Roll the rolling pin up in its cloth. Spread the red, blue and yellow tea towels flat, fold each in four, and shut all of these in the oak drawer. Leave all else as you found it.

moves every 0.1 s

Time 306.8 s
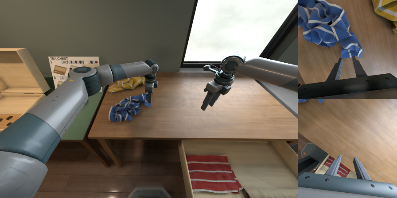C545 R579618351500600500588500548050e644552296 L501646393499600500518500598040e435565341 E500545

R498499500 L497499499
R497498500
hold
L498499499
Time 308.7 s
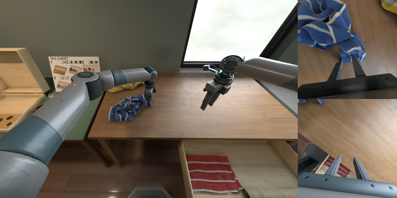C545 R579617352500600500588500548050e643552296 L500656394499600501518499598036e435570341 E500545

hold
L499502499499500500490
L499502498499500500490
L499502498499500499490
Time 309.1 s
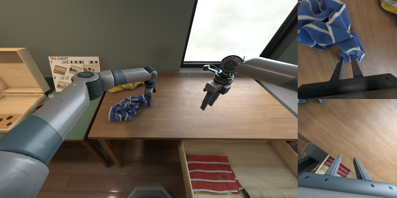C545 R579618352500600500588500548050e643552296 L500656394499600501518499598026e435570340 E500545

L499502497499500499490
L499502497499500500492
L499502497499500500492
L499502498499500500492
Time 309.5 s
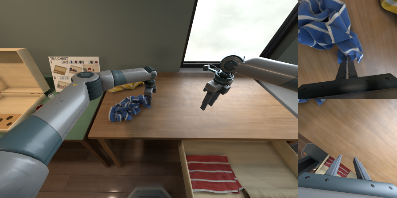C545 R579618352500600500588500548050e643552296 L500656394500600501518499598007e435570340 E500545

hold
hold
hold
L499497497500501500500
L499492496
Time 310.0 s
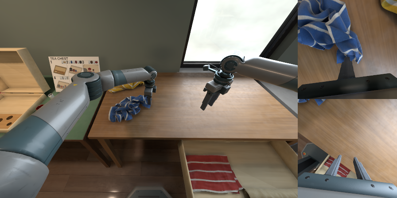C545 R579618352500600500588500548050e643552296 L500656394500600500518500598000e435570340 E500545

L499487496500502500500
L500484497500503500500
L500488497
L499493498
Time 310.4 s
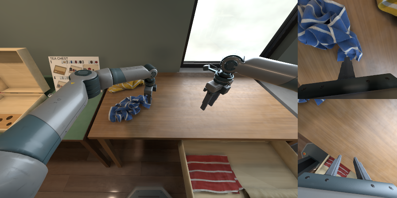C545 R579617352500600500588500548050e644552296 L500652393500600500521500598000e434568341 E500545

L499497499
hold
hold
hold
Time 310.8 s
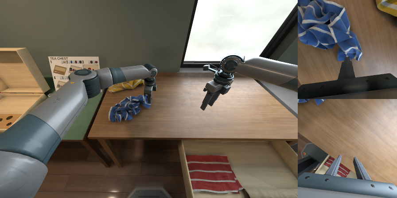C545 R579617352500600500588500548050e643552296 L500652393500600500522500598000e434568341 E500545

L499498498500503500540
L499497497500506500540
L498496496500510500530
L497495495500514500500
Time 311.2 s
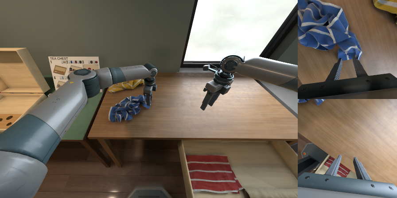C545 R579617352500600500588500548050e643552296 L500651392499600500529500596042e433567341 E500545

L497495494500516500500
L497494494500518500500
L497494494500519499500e497495501
L497494494500519499500
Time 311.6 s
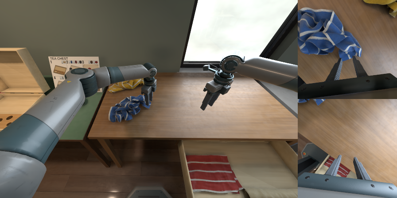C545 R579618352500600500588500548050e643552296 L499650390500600500549500587042e431566341 E500545

L497494494500519500500
L497494493500518500500
L497494494500518500500
L497494494500517500500
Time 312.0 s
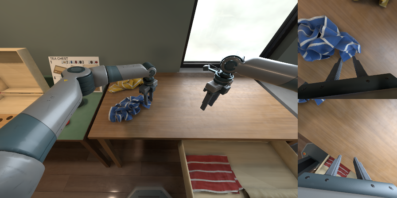C545 R579618352500600500588500548050e643552296 L498648389500600500567500574042e429564341 E500545

L498495495500514500500
L498496496500511500500
hold
hold
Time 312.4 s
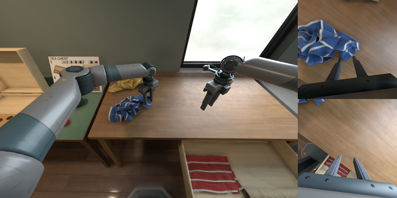C545 R579618352500600500588500548050e644552296 L498647388500600500576500565042e428564341 E500545

hold
hold
L496501499500503500497
L494504499500507500500
L492509499500511500500
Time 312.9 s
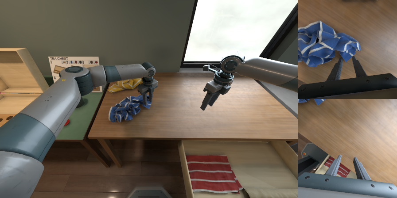C545 R579618352500600500588500548050e643552296 L497648388500600500579500562039e427564341 E500545

L491513499500514500500
L492517499500512500500
L494520499500509500500
L497519499
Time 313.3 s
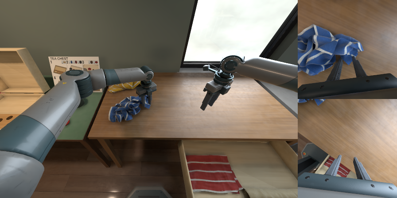C545 R579618352500600500588500548050e644552296 L495654388500600500586500551039e426568340 E500545

L498515499
L499509499
hold
hold
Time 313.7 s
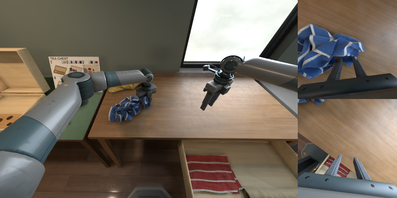C545 R579618352500600500588500548050e644552296 L495657388500600500587500550039e427570340 E500545

hold
L499501499500500500490
L499501499500500500490
L499501499500500500490
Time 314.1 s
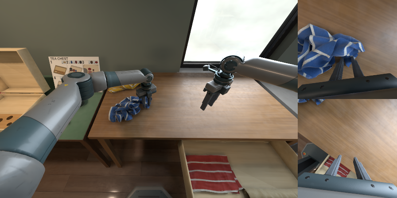C545 R579618352500600500588500548050e643552296 L495657388500600500587500550023e427570340 E500545

L499501499500500500490
L499501499500500500490
L498501499500500500490
L498501499500500500494
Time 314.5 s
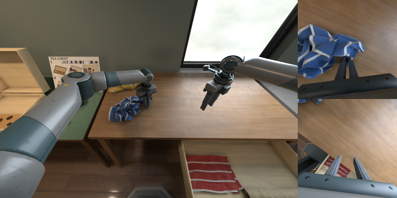C545 R579618352500600500588500548050e643552296 L495657388500600500587500550005e427570340 E500545

L498501499500500500495
hold
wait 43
L503496495e504496501
L507489491
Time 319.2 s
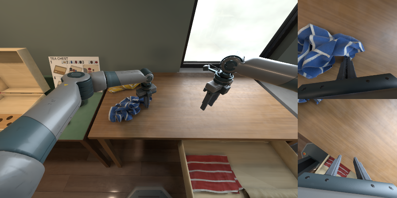C545 R579618352500600500588500548050e644552296 L495656387500600500587500549003e426570340 E500545

L513478486
L516469482
L513460483501501500500
L507454487502502500500
